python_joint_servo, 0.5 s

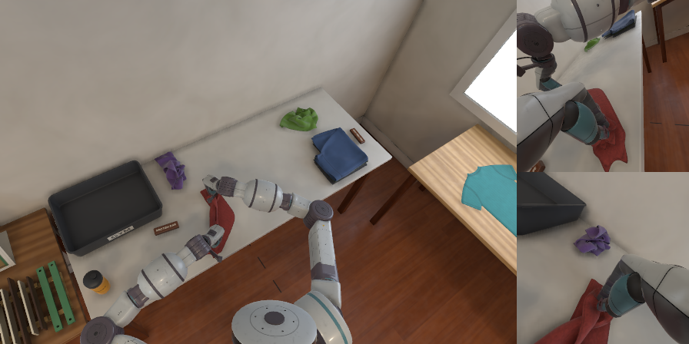R joints 110 42 -70 93 50 -73 47, 906 -175 35, 3 0 -100, 100 5 3, 0, tips 19 47 154, 26 62 154, 6 61 155. L joints 118 38 -83 120 66 -60 30, 653 -64 37, 2 -2 -100, -57 82 -3, 0, tips 20 -47 154, 28 -64 155, 6 -61 154. Torso joints 272. Base. Camera 142 183 1546, 41 -36 -84, -55 -83 8
right.servo_j([1.928, 0.728, -1.217, 1.628, 0.880, -1.270, 0.828])
right.gripper.move(0.000)
right.move_thumb(0.019, 0.047, 0.154)
right.move_index(0.026, 0.062, 0.154)
right.move_middle(0.006, 0.061, 0.155)
left.servo_j([2.060, 0.661, -1.453, 2.089, 1.154, -1.052, 0.526])
left.gripper.move(0.000)
left.move_thumb(0.020, -0.047, 0.154)
left.move_index(0.028, -0.064, 0.155)
left.move_middle(0.006, -0.061, 0.154)
torso.move(0.272)
base.move(0.000, 0.000, 0.000)

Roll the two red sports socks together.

right.servo_j([2.004, 0.720, -1.197, 1.625, 0.941, -1.339, 0.806])
right.gripper.move(0.001)
right.move_thumb(0.024, 0.076, 0.142)
right.move_index(0.029, 0.044, 0.147)
right.move_middle(0.007, 0.052, 0.150)
left.servo_j([2.142, 0.660, -1.404, 2.086, 1.265, -1.107, 0.512])
left.move_thumb(0.025, -0.077, 0.142)
left.move_index(0.029, -0.043, 0.146)
left.move_middle(0.007, -0.054, 0.150)
torso.move(0.273)
